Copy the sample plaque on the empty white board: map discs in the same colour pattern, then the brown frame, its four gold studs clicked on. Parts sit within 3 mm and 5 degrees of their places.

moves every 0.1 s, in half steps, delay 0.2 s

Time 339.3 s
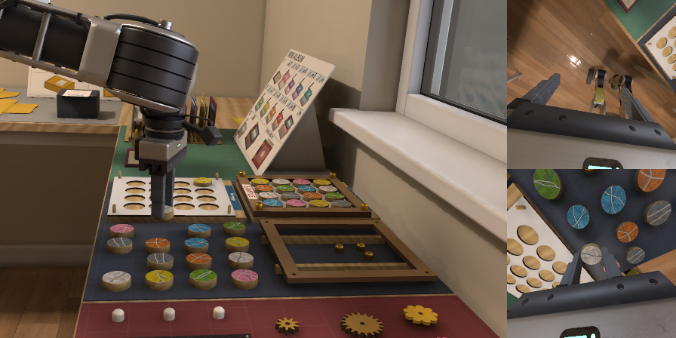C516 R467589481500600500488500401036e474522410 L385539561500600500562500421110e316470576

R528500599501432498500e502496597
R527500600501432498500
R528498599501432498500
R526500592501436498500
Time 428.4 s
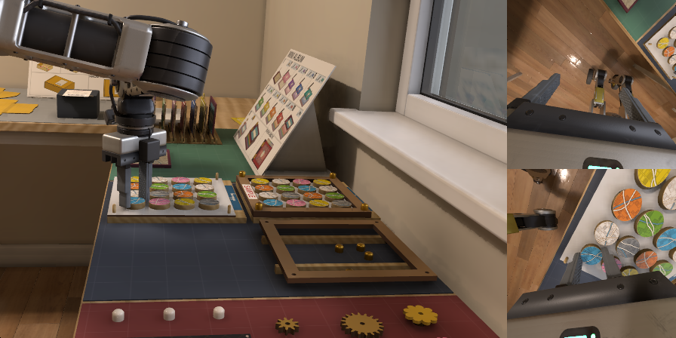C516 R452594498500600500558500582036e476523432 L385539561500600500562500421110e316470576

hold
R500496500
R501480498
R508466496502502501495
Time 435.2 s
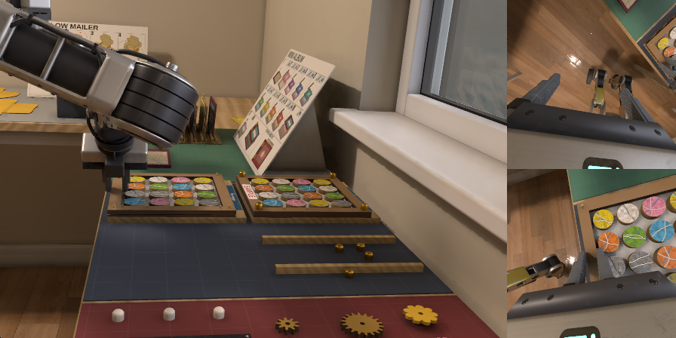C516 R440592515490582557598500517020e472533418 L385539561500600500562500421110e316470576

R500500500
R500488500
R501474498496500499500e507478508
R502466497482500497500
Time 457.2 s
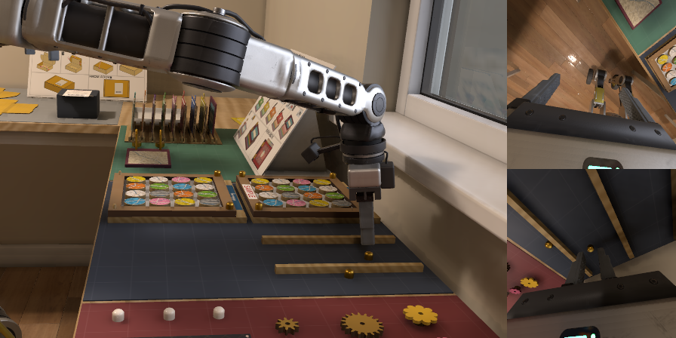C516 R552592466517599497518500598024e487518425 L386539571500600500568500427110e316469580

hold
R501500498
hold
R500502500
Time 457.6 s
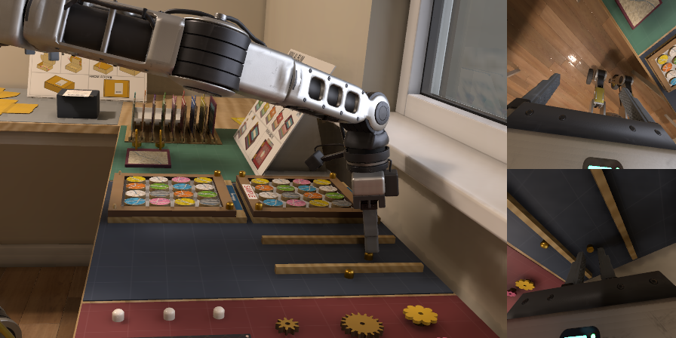C516 R553594465517598497518500598024e487519427 L386539572500600500568500427110e316469580

R500508500
R500514500
R500516500
R500512500500500500495
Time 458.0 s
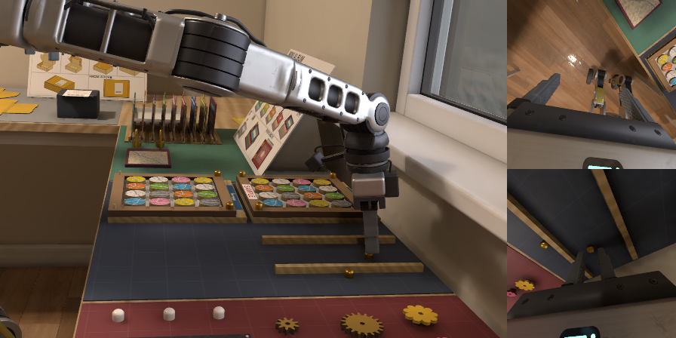C516 R553594465517598497518500598024e487520427 L386539571500600500568500427110e316469580

R500508500
R499504502500500500494
R499502502
R500502500500500500493
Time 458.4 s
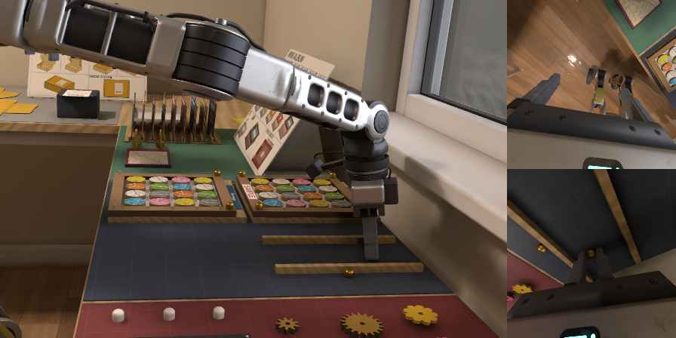C516 R553597465517598497518500598019e487521428 L386539571500600500568500427110e316469580

R500502500500500500493
R500498500500500500493
R499482502
R493464502e502472487
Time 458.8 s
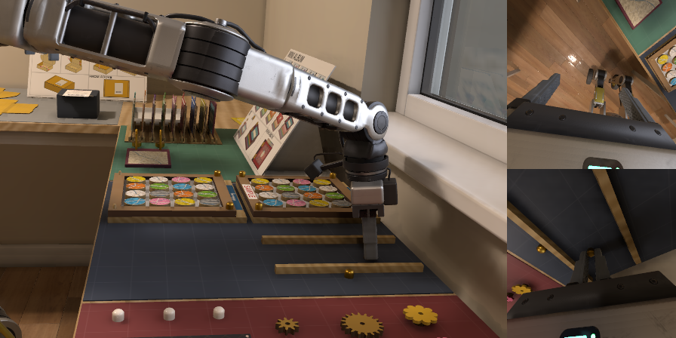C516 R553597465517598497518500598013e487521428 L386539572500600500568500427110e316469580

R471454516e501468476
R447458530
R424470548
R407480557
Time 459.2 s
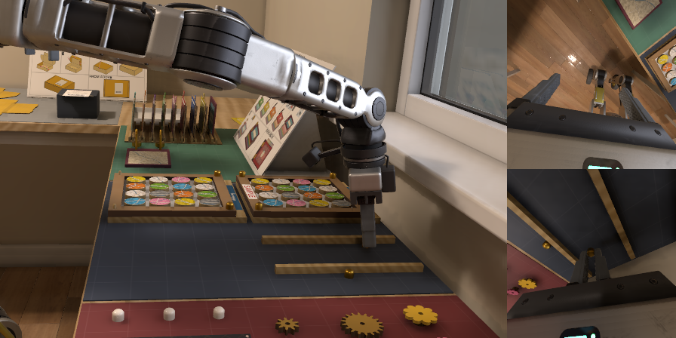C516 R551591467517598497518500598013e487517425 L386539571500600500568500427110e316469580

R397492560
R397498560
R397502563
R397500563
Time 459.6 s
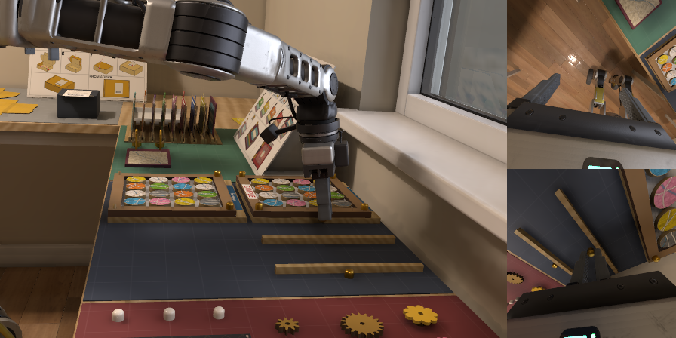C516 R535586477518598497518500598013e486514420 L386539572500600500568500427110e316469580

R397500563
R399500561e508500546
R399502561e507502553
R397500563e506506562
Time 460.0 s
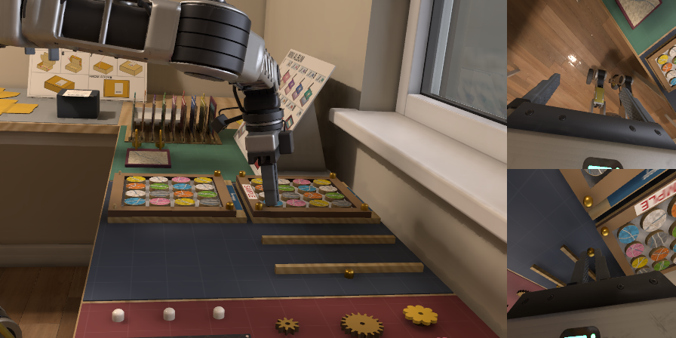C516 R511586492518598497518500598013e487515425 L386539572500600500568500427110e316469580

R396500562e504506568
R399500561
R399500561
R399500561
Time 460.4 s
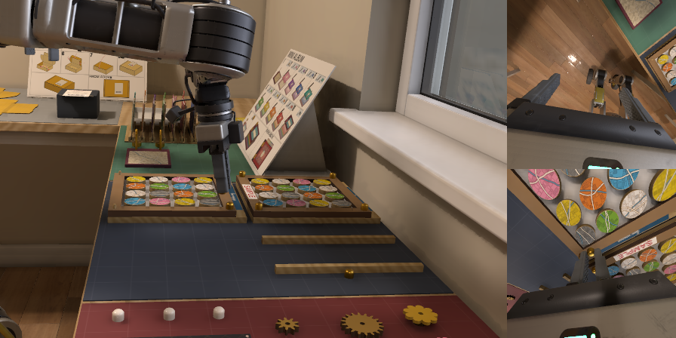C516 R492586504517598497518500598013e489515438 L386539571500600500568500427110e316469580

R399500561
R399500561
R399500561
R401500561
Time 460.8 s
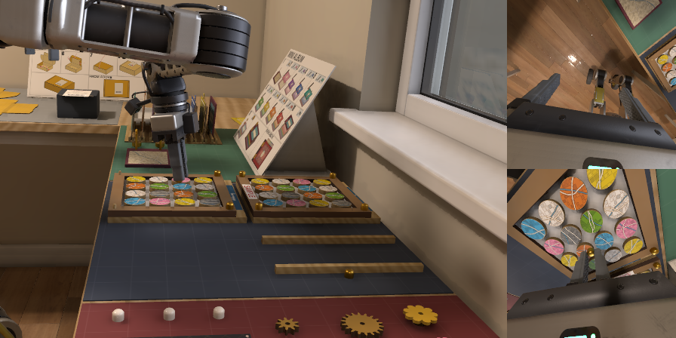C516 R470586517517598497518500598013e487518456 L386539572500600500568500427110e316470580

R407500557
R417500550
R439500537
R462502524
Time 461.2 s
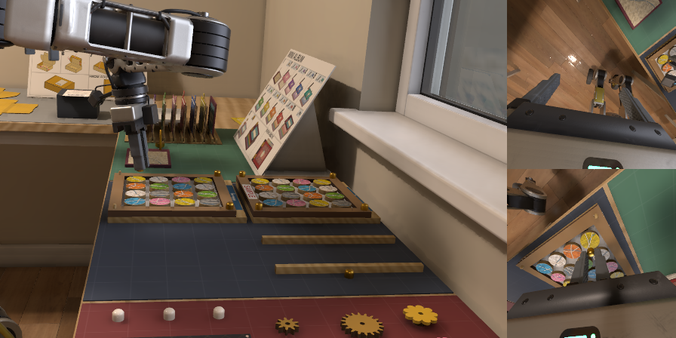C516 R447586532517598497518500598013e479521476 L386539572500600500568500427110e316470580

R482508511
R492512504
hold
hold
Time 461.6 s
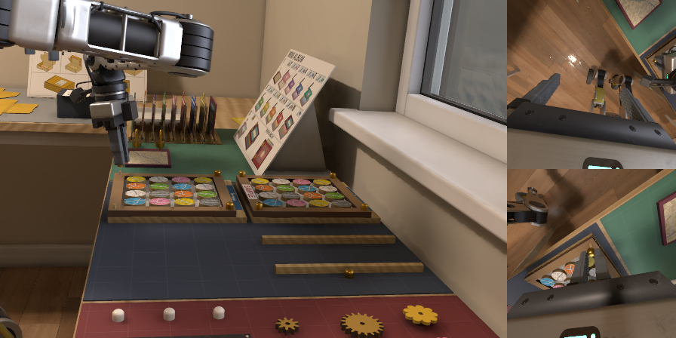C516 R437587538517598497518500598013e473522485 L386539572500600500568500427110e316470580

hold
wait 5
R501506498
R503510500
R503512500
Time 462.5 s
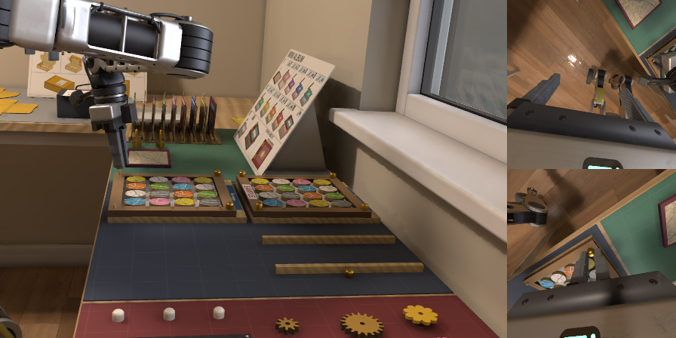C516 R437588538517598497518500598013e473523485 L386539571500600500568500427110e316470580

R500510500
R500512500
R500516500
R501520498
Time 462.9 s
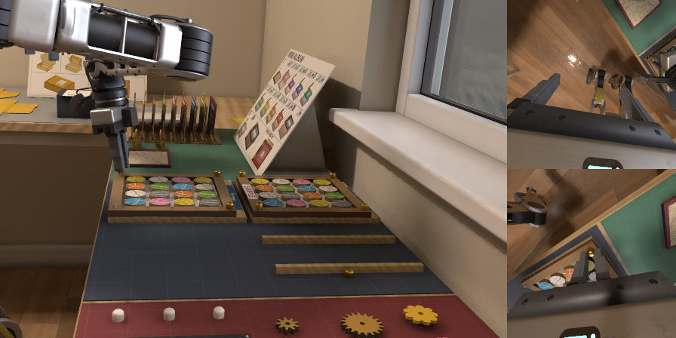C516 R437590538517598497518500598013e473524485 L386539571500600500568500427110e316470580

R501526498
R501526498
hold
hold
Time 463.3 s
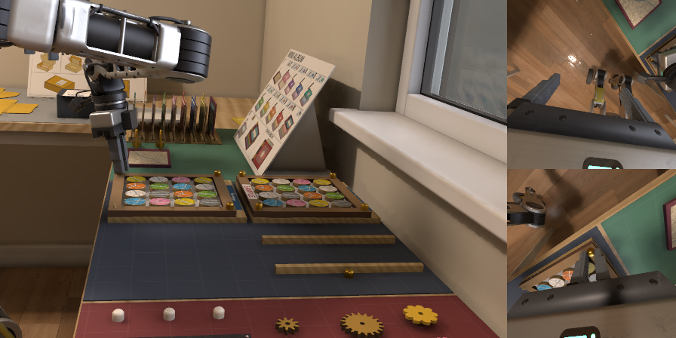C516 R437591538517598497518499598013e473525485 L386539571500600500568500427110e316469580

hold
R501512498
R501504498
R501498498
R501494498
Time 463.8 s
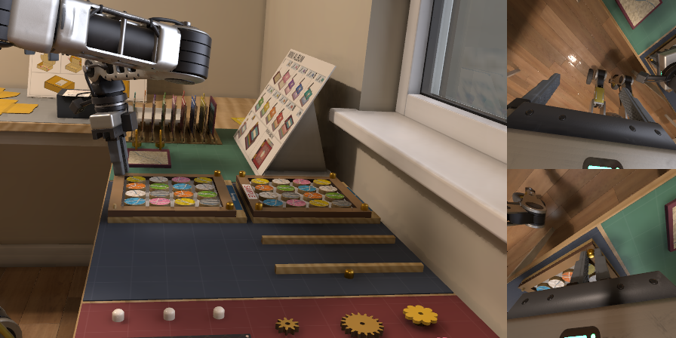C516 R437592538517598497518500598013e473525485 L386539571500600500568500427110e316470580

hold
hold
hold
R500500500
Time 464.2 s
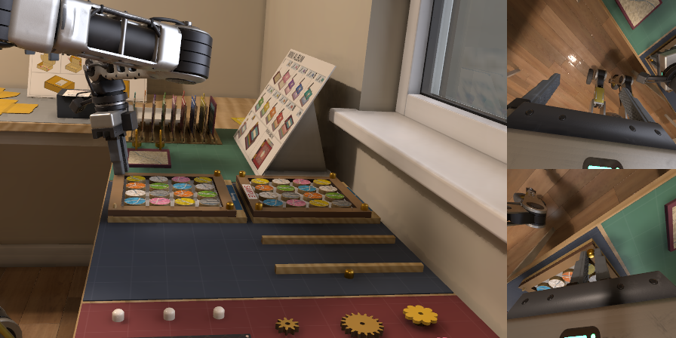C516 R437592538517599497518500598013e473525485 L386539572500600500568500427110e316470580

R500502500500500500511
hold
hold
hold
R500498500
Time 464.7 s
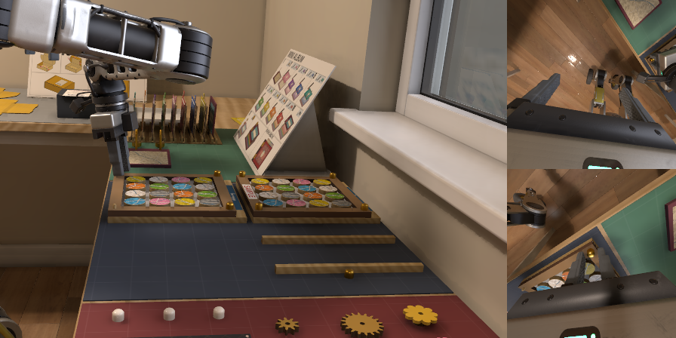C516 R437592538517599497518500598024e473525485 L386539571500600500568500427110e316470580

R501482498
R506468495500502500500
R524476478500508500500
R547492461500516503500
R570500440500524503500
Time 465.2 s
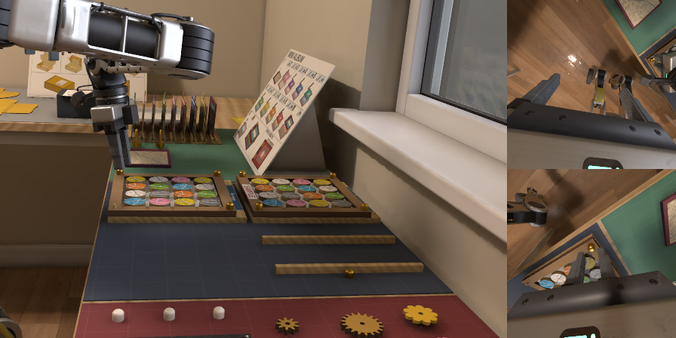C516 R438588537517599497519500598024e474523484 L386539572500600500568500427110e316470580

R584500428500528503500
R591500423501530506500
R592500422501530506500
R592502422502530504500
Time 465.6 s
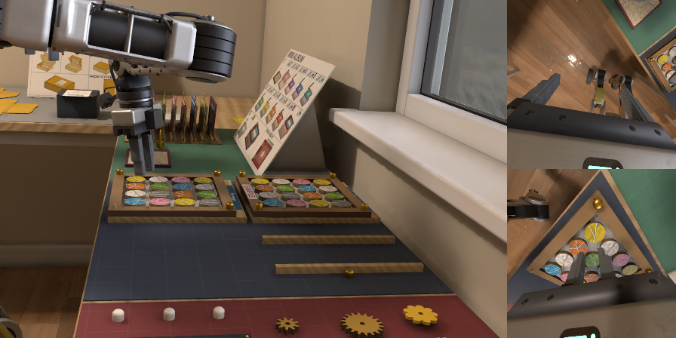C516 R454587524514599495536500593024e482522469 L386539572500600500568500427110e316470580

R591502423500530503500
R591500423500530503500
R591500423502530504500e502482401
R592500424503532502500
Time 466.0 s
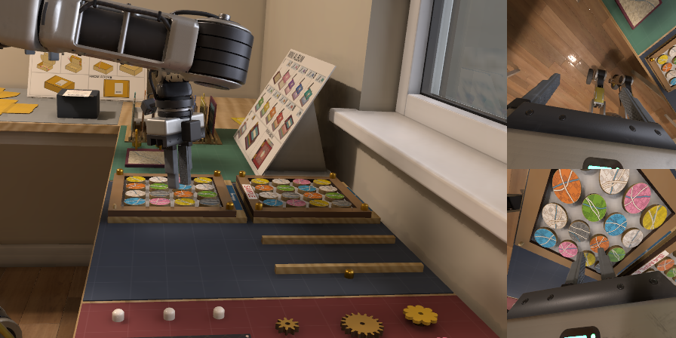C516 R473587507509599494556500583024e488520445 L386539571500600500568500427110e316470580

R593500423503532502500
R592500422503530502500
R592500424503530502500
R592500424502530501500
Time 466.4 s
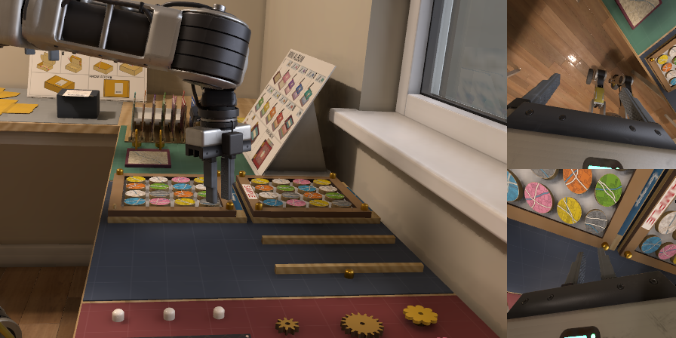C516 R492587490505600495574500568024e487517425 L386539572500600500568500427110e316469580

R592500424503530502500
R592500424503530502500
R593502423503530502500
R592500424503530502500
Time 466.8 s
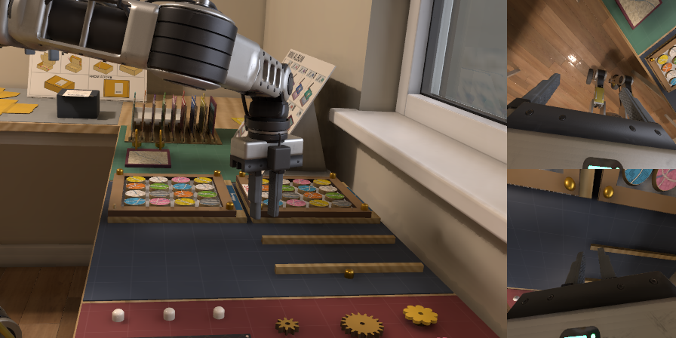C516 R512587473502600496587500550024e483516412 L386539572500600500568500427110e316469580

R592502424504530501500
R585508431503528500500
R574516438503524500500
R554522455503518500500e508504516
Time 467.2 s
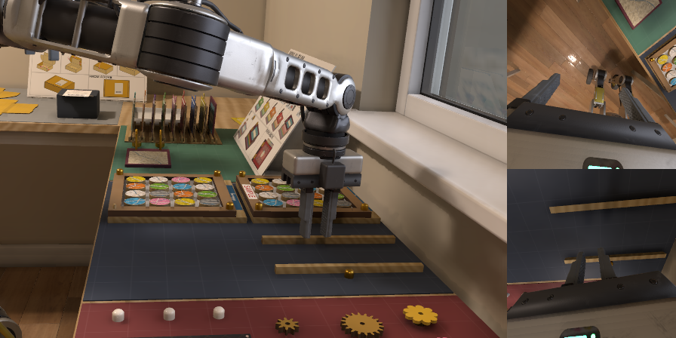C516 R531588457500600499596500529024e481515408 L386539571500600500568500427110e316469580

R534526471501512498500
R518522486
R508516496500502500500
R502508501
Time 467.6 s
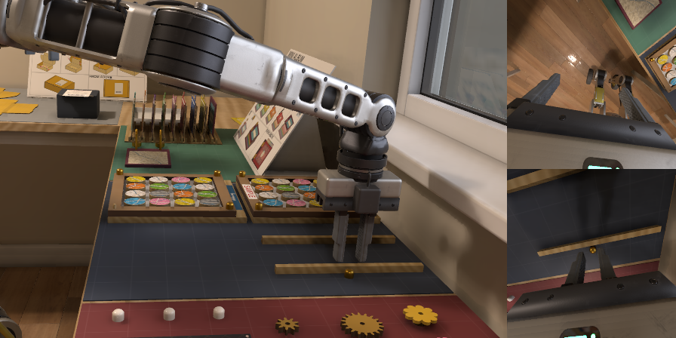C516 R541592448500600500598500517024e483517410 L386539571500600500568500427110e316469580

hold
hold
hold
R500508500498500499500
R500516500
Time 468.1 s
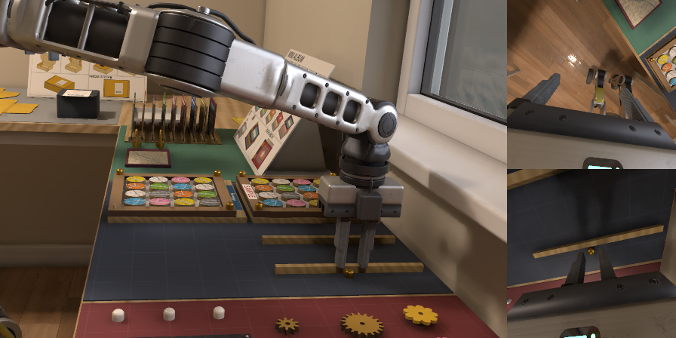C516 R542594448500600500599500517024e483518411 L386539571500600500568500427110e316469580

R498518499
R498512499500500500495
R500508500
R502506501500500500493
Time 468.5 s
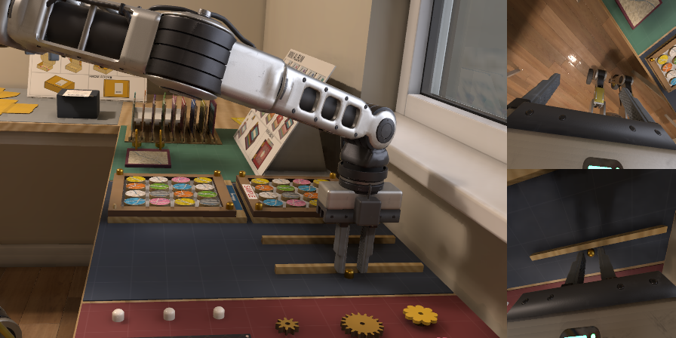C516 R542596447500600500599500517024e483518412 L386539572500600500568500427110e316469580

hold
R500500500500500500493
R500500500500500500493
R498496499500500500493
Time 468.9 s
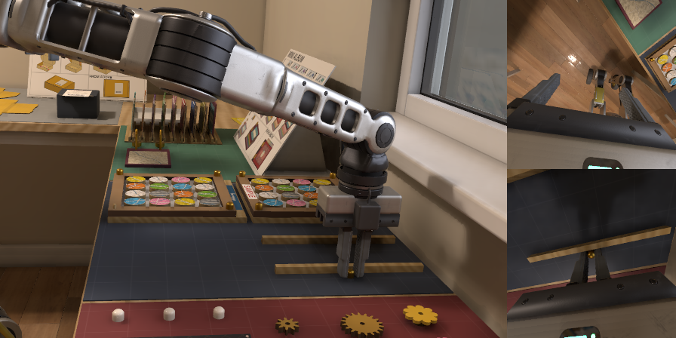C516 R542598447500600500599500517014e483519412 L386539572500600500568500427110e316469580

R497480500
R492464504
R468456513
R440458523
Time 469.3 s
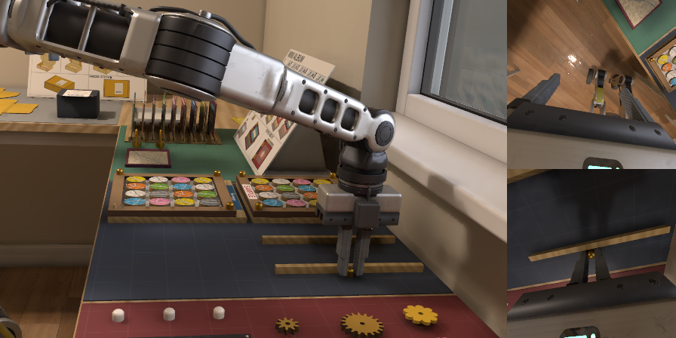C516 R541596447500600500599500517013e483518412 L386539571500600500568500427110e316469580

R411470535
R392482544
R382492546
R381498545
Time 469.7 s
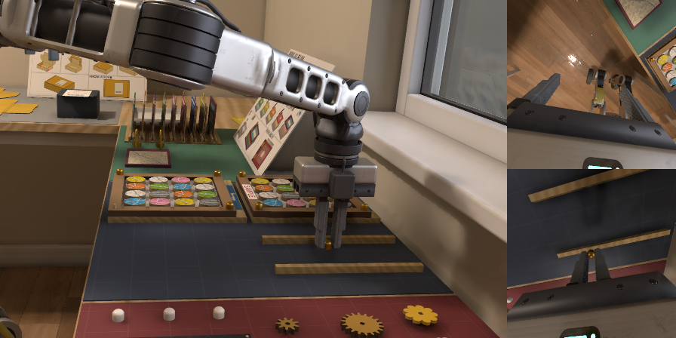C516 R530588452501600500599499517013e480514404 L386539571500600500568500427110e316469580

R382502546
R381502548
R381502548
R381502548e515504524
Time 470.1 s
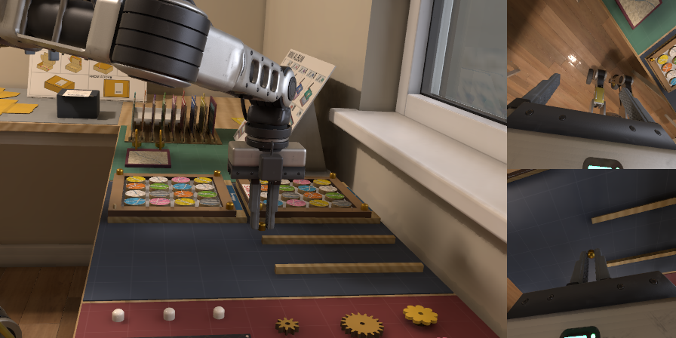C516 R505587463501600500599499517013e477514399 L386539571500600500568500427110e316469580

R382500546e521502536
R382500546e525508546
R382500546e527520563
R385500546e528526579
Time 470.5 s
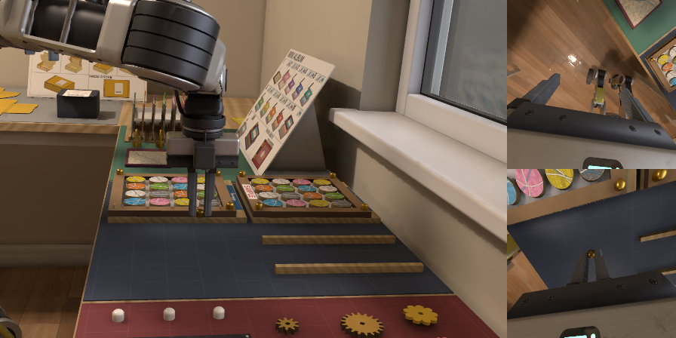C516 R483587472501600500599499517013e479515404 L386539571500600500568500427110e316470580

R393500542e525528586
R404500538e521528586
R428502529e513520572
R456502519
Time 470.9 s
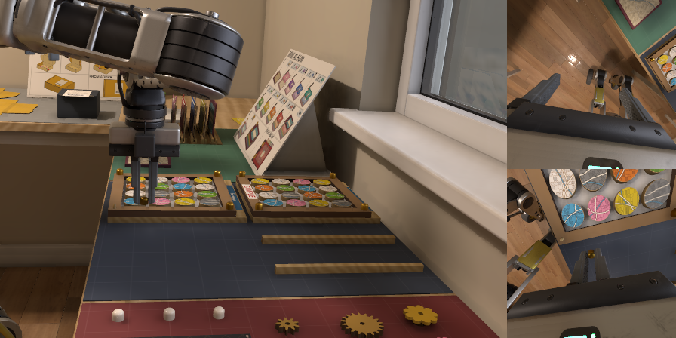C516 R456587484501600500599499517013e486519419 L386539572500600500568500427110e316469580

R478506509
R492510504
R500508500
R500504500
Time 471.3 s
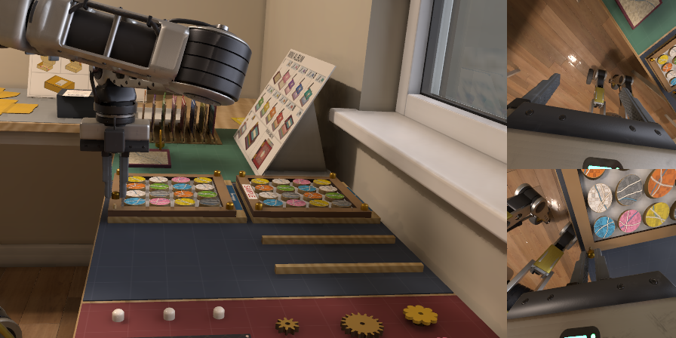C516 R445587488500600500599500517013e487523431 L386539572500600500568500427110e316470580

hold
hold
hold
R500504500
R502508501
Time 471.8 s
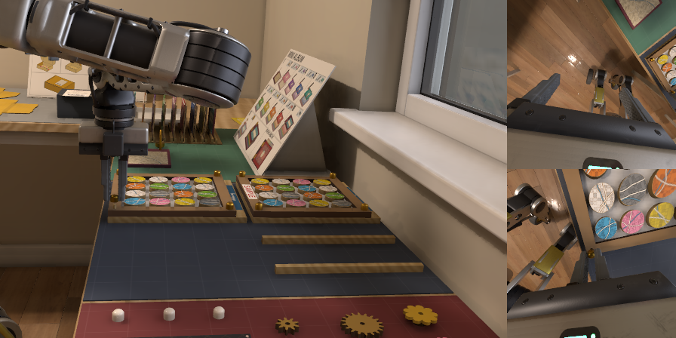C516 R445589488500600500599500517013e487524431 L386539572500600500568500427110e316470580

R502510501
R500510500
R500512500
R500516500
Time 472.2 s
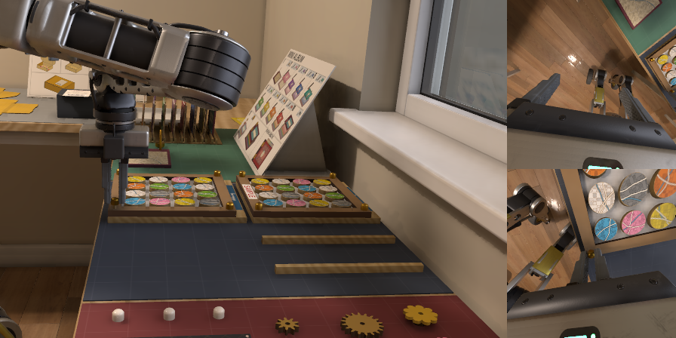C516 R445590488500600500599500517013e487524431 L386539572500600500568500427110e316470580

R500520500
R500524500
R500524500
hold
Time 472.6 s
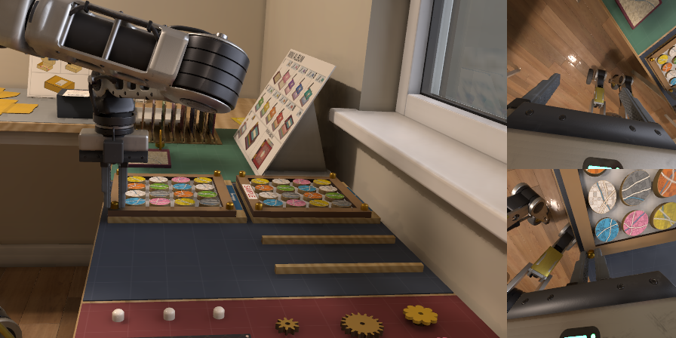C516 R445592488501600500599499517014e487525431 L386539571500600500568500427110e316469580

hold
R501510498
R501506498
R501500498
R500496500
hold
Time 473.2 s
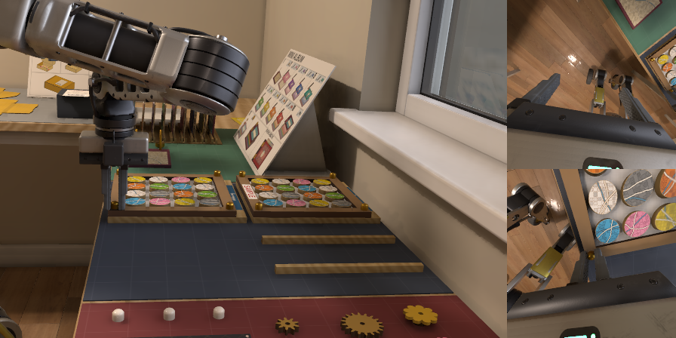C516 R445593488500600500599500517013e487526431 L386540572500600500568500427110e316470580

R500496500
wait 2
R500498500
R500500500500500500511
hold
R500500500
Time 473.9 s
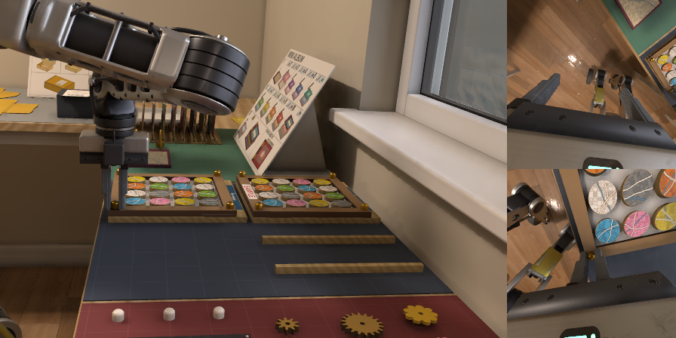C516 R445593488500600500599500517013e487526431 L386539572500600500568500427110e316470580

hold
R500498500
R501484498
R505466494500500500540
R522450477500500500540
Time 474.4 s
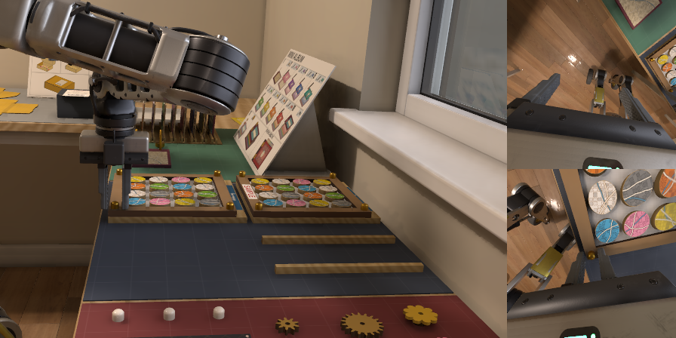C516 R445592488500600500599500517024e487526431 L386539571500600500568500427110e316470580

R543440460500500500540
R563438440500500500540
R574438425500500500531
R580442420
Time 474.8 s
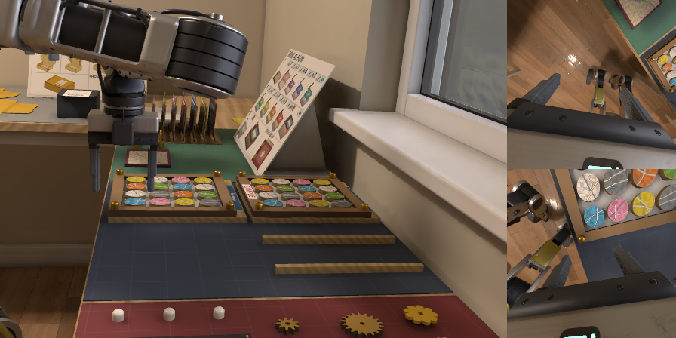C516 R450583484500600500599500517079e486519422 L386539572500600500568500427110e316470580

R579450422
R575470427
R567490435
R549500452
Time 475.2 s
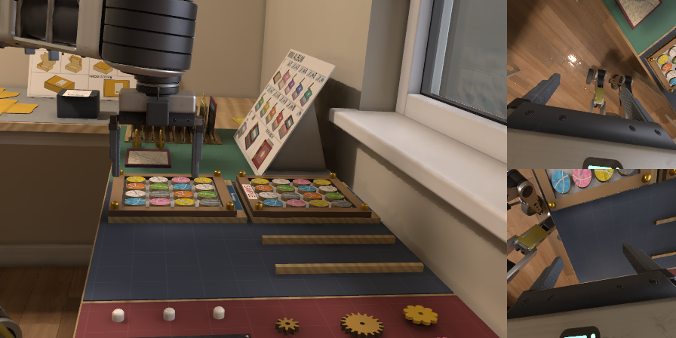C516 R468569465500600501599500517110e474511395 L386539571500600500568500427110e316470580

R533500470
R516500485
hold
hold
